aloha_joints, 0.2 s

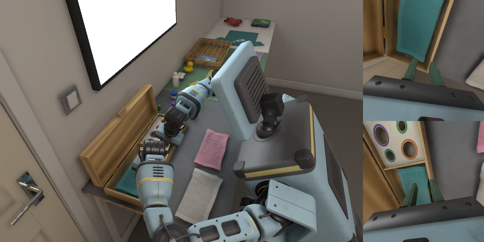R joints 145 8 -97 88 -88 83 -11, 558 25 101, 29 1 -96, -96 0 -29, 32. L joints 137 46 -88 108 85 -89 -27, 565 213 102, 30 0 -95, -95 -2 -30, 32. Torso joints 259. Base. Camera 205 697 899, 28 -71 -64, -93 -36 -2
[2.396, 0.799, -1.531, 1.877, 1.489, -1.559, -0.475, 0.29, 2.525, 0.146, -1.694, 1.534, -1.532, 1.447, -0.188, 0.29, 0.259, 0.000, 0.000, 0.000]

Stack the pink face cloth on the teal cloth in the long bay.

[2.399, 0.763, -1.523, 1.888, 1.520, -1.590, -0.430, 0.29, 2.528, 0.201, -1.682, 1.593, -1.505, 1.462, -0.185, 0.29, 0.259, 0.000, 0.000, 0.000]
